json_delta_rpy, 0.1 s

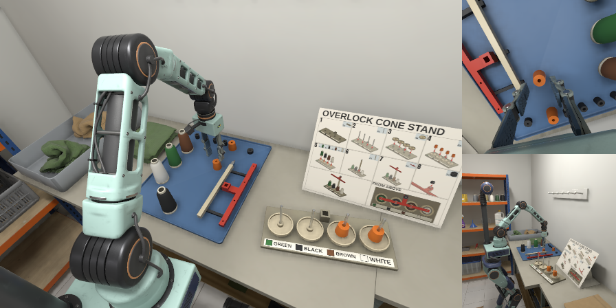R 559 28 84, 0 0 -100, 29 96 0, 49. Base. Camera -94 -318 757, 67 29 -68, 29 -95 -11

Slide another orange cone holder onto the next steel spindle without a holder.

{"arm": {"position": {"x": 0.2, "y": 0.3, "z": 0.0}}}
